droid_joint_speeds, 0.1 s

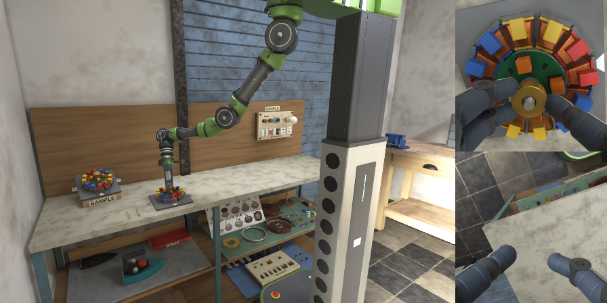R joints 43 -7 138 -35 -106 -137, 268 -477 319, 0 0 -100, 24 97 0, 66, tips 0 -21 146, 12 104 128, -12 21 147. L joints 42 30 48 -32 -99 -57, 428 605 84, 3 -1 -100, -96 28 -4, 21, tips 0 20 145, 12 -19 147, -12 -18 147. Torso joints 802. Base. Camera -700 905 519, 85 -48 -23, -49 -87 -1

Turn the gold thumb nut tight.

[0.00, 0.00, 0.00, 0.00, 0.00, 0.00, 0.48, 0.000, 0.000, 0.000, 0.000, 0.000, 0.000, 0.000, 0.000, 0.000, 0.01, 0.01, 0.00, 0.06, -0.04, 0.15, 0.95, 0.000, 0.022, 0.009, 0.000, -0.010, 0.002, 0.000, -0.017, 0.002, 0.000, 0.000, 0.000, 0.00]
